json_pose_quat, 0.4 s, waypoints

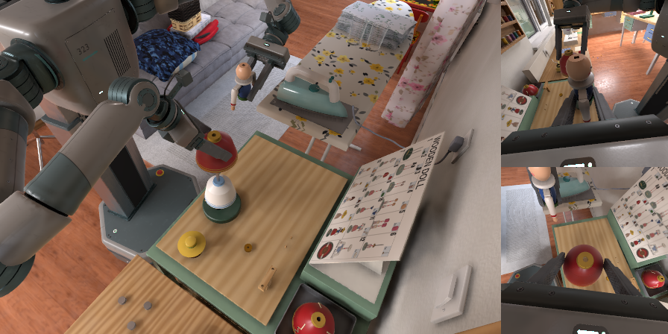R 520 -96 1098, 32 48 -82, 84 -55 0, 96. L 510 106 1104, -15 -85 -50, -98 17 0, 38. Base. Camera 802 -530 1664, -24 56 -80, 92 40 1
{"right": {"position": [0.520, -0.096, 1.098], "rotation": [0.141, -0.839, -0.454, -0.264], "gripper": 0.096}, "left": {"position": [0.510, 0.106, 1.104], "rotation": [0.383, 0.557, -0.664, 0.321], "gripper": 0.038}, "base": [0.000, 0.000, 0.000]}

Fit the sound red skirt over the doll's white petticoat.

{"right": {"position": [0.517, -0.096, 0.969], "rotation": [0.143, -0.838, -0.457, -0.262], "gripper": 0.091}, "left": {"rotation": [0.383, 0.556, -0.664, 0.321], "gripper": 0.029}}
